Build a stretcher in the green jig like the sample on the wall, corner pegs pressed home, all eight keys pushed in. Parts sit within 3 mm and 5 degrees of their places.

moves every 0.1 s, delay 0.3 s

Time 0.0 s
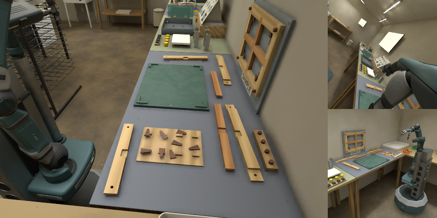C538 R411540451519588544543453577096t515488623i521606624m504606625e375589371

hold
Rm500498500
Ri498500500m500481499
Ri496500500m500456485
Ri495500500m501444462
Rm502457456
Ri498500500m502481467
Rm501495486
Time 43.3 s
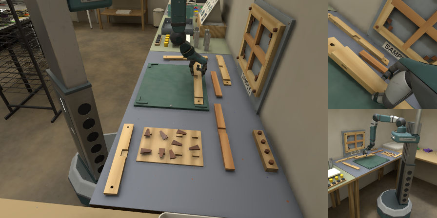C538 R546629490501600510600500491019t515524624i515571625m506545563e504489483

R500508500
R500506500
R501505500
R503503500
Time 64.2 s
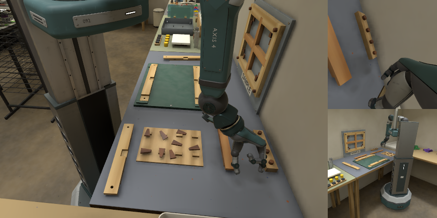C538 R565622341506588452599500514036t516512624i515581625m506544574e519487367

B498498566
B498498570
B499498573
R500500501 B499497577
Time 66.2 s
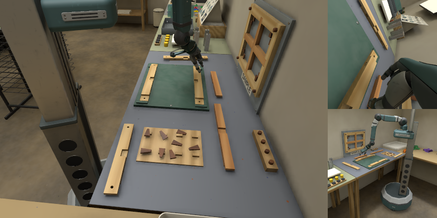C538 R546622505546588486529500596036t516512624i515581625m506544574e502487475

B499496550
B499496545
R500500500 B499496539
R500500499 B498496533
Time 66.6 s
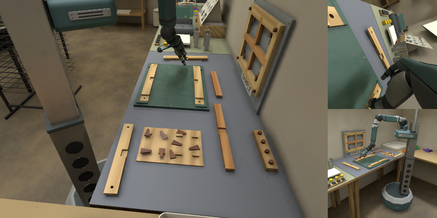C538 R526622525548588494511500599036t516512624i515581625m506544574e490487487

B498496526
B499496519
R501500500 B499496512
hold
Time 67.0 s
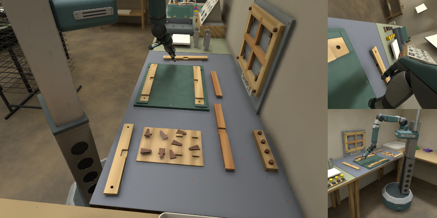C538 R513622535548588500500500600036t516512624i515581625m506544574e481487493

hold
hold
hold
hold
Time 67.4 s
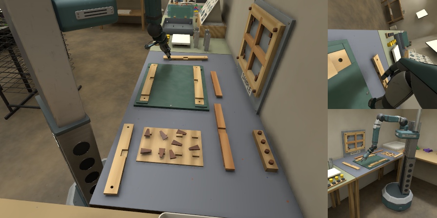C538 R509622538548588501497500600036t516512624i515581625m506544574e479487494

hold
R508502512 B500500500
R516505526
R523508539
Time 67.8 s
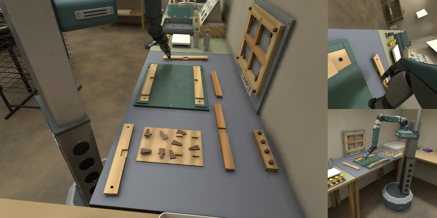C538 R509622537548588501498500600036t516512624i515581625m506544574e479487494

R527509546
R529509548
R527508546
R521506537
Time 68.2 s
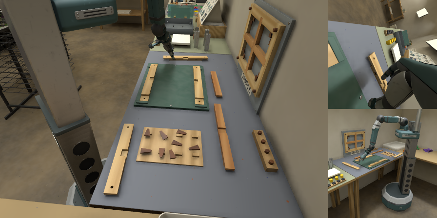C538 R517625550548588500498501600036t516512624i515581625m506544574e480496494

R515505526501500499500
R508502514
hold
hold
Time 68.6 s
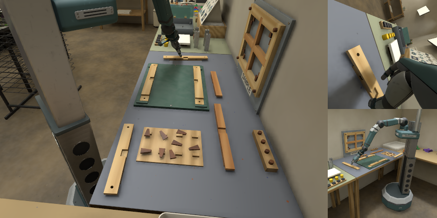C538 R528628567548588500498501600036t516512624i515581625m506544574e480510493

hold
R499510500
R499519501
R500522500
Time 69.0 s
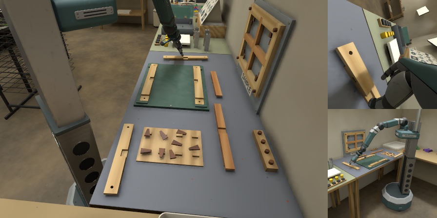C538 R530628569549587501498500600036t516512624i515581625m506544574e479511493

R500518500
hold
R499503500
hold
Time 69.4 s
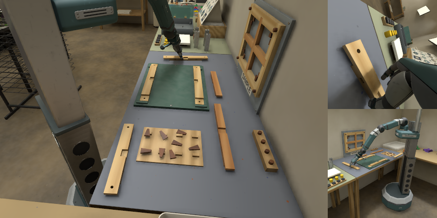C538 R530636569549587501498500600036t516512624i515581625m506544574e478522491

hold
Rt499505500i500495500
hold
Ri501495500
Rt500504500i500495500
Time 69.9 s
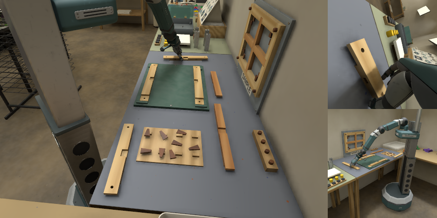C538 R530637569549587501498500600036t516512624i515581625m506544574e478523491

Ri500495500
Rt500504500i500496500
Rt500504500i500496500
Rt500504500i500496500
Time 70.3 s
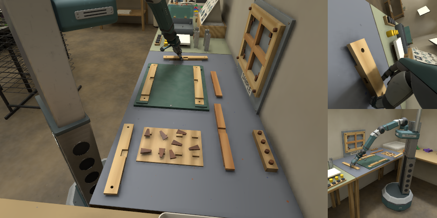C538 R530637569549587501498500600027t515517624i515575625m506544574e478523491

Rt501507499i501492499
Rt502526493i503474492m500500497
Rt505542483i507459481
Rt506547478i508456476m500500497
R500498500t506548477i509454475m500500497
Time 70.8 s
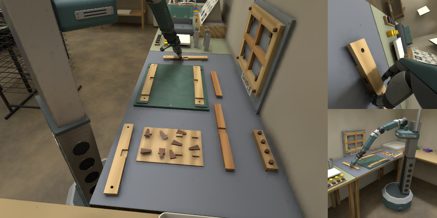C538 R530637569549587501498500600021t515521624i515570625m506544574e478523491

R500488500m500500497
R500477499500501501500t505547478m500500497
R499470498t505546478m500500497
R497471492
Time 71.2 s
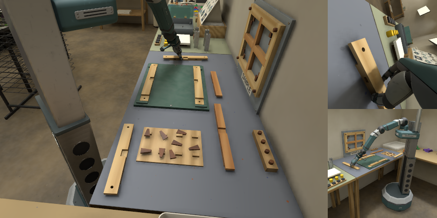C538 R530636569549587501498500600019t516524624i515571625m506544569e478520491

R490480476500502501500i508452474m500500497
R483489460500503503500
R479494451500504503500m500500497
R479495448500504503500
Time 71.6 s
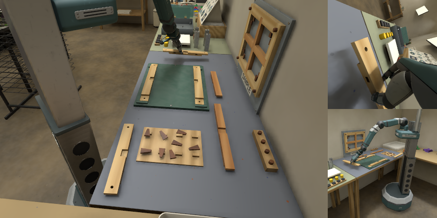C538 R527625564547588501499500600019t515524624i515571625m506544566e480503494

R479496449499504503500
R481497453499504503500i508452474m500501499
R485497462500504503500
R490498473500503502500
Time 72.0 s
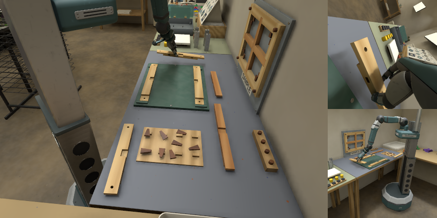C538 R517622544544590498505499600019t515524624i516571625m506544563e481489493

R495499485
hold
hold
R501500500499500500500
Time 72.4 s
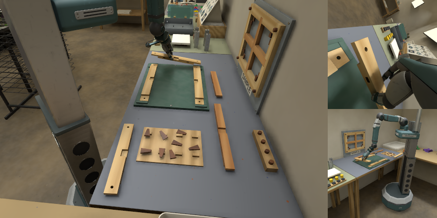C538 R511621532541591497509499600019t515524624i515571625m506545563e482485492

hold
hold
R500509501
R499517501501500499500
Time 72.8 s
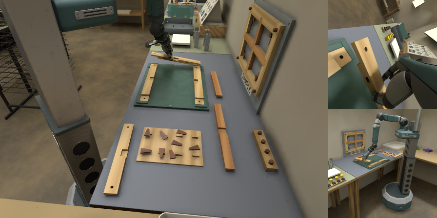C538 R511621532541591496509500600019t515524624i515571625m506545563e482485492

R499520500
R500517500
R500513500
R500510500
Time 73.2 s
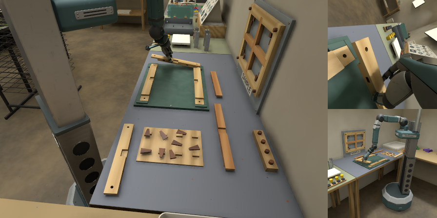C538 R511627532541591497509499600019t515524624i515571625m506545563e482491492

R500509500500500500500
R500507499
R500504498
R499502496
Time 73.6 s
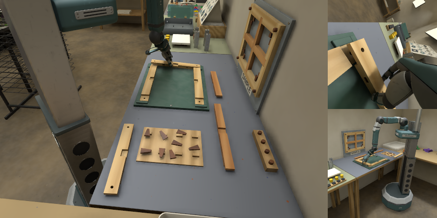C538 R511632532541591497509499600019t515524624i515571625m506545563e483496492

R499502496
R500503497
hold
R500501500
